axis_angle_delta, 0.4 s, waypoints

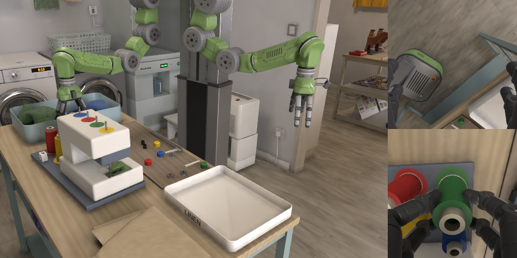R 512 -183 909, -1 0 -100, -99 11 1, 23, tips 19 -19 146, 18 20 146, -18 19 145, -18 -19 146. L 47 587 998, 0 0 -100, 84 55 0, 126, tips 18 74 147, 18 -74 147, -18 -74 147, -18 74 147. Base. Camera 1152 1040 1422, -70 -60 -39, -66 75 1

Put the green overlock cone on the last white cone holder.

right position: 0.0 0.0 -3.7; rotation: 0.07 -0.99 -0.09 0.2; gripper: 0.8; thumb: -0.1 1.1 -0.4; index: 0.0 -1.7 -0.6; middle: 0.0 -1.7 -0.6; ring: 0.0 1.7 -0.6
left position: 0.0 0.0 0.0
base: 0.0 0.0 0.0
